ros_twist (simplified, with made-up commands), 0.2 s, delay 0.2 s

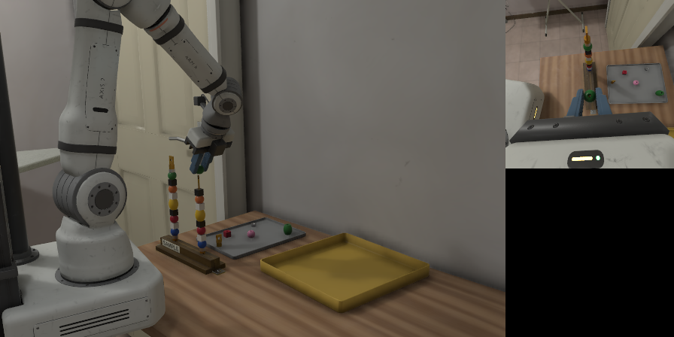R 375 202 268, -12 53 -84, 97 23 0, 22. Base. Camera -159 -1109 614, 45 86 -24, 88 -47 -3

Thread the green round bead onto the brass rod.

twist: {linear: {x: -0.001, y: 0.001, z: -0.023}, angular: {x: 0.00, y: 0.00, z: 0.00}}
gripper: {position: 0.019}
cmd_vel: {linear: {x: 0.000, y: 0.000}, angular: {z: 0.00}}
